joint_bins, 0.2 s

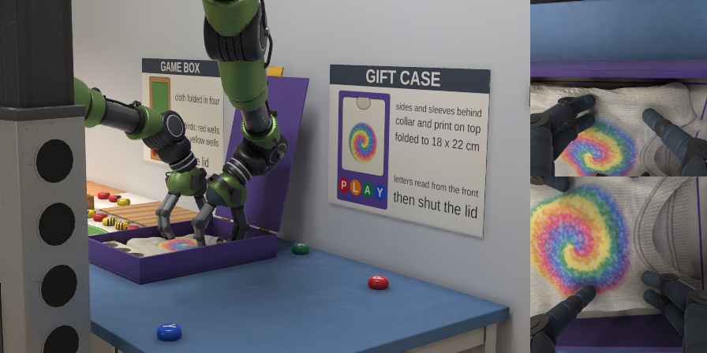R joints -29 31 24 36 -90 30, 410 69 37, -11 16 -98, 96 -25 -15, 51, tips 0 -34 146, 12 33 147, -12 35 147. L joints 0 -5 78 19 -47 154, 431 192 36, -18 -5 -98, 94 -31 -16, 52, tips 0 35 146, 12 -33 147, -12 -33 146. Torso joints 835. Base. Camera -824 -1128 454, 75 64 -16, 65 -76 0

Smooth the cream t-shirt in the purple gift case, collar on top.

127 114 160 128 117 139 109 128 128 128 128 128 128 128 128 128 129 125 136 131 122 123 115 128 128 128 128 128 128 128 128 128 128 128 128 128
